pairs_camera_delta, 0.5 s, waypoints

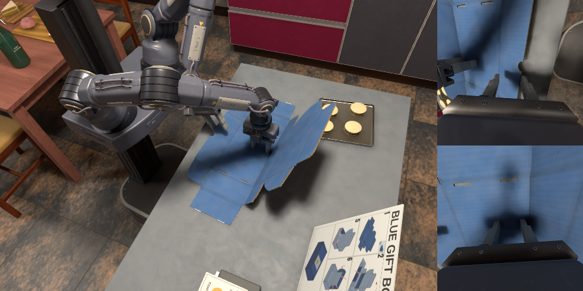R 149 4 1105, 10 60 79, 87 33 -36, 44. L 1 -71 1145, 45 69 57, -75 -5 66, 46. Base. Camera 1759, -10 -60 -79

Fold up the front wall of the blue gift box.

R: position x=-3 y=+9 z=+12 rotation rx=-0.1 ry=-0.4 rz=+0.2 grip=+1 | L: position x=+18 y=-17 z=-19 rotation rx=-5.9 ry=+0.9 rz=+1.4 grip=-1 | base forward=+0 left=+0 turn_left=+0.0
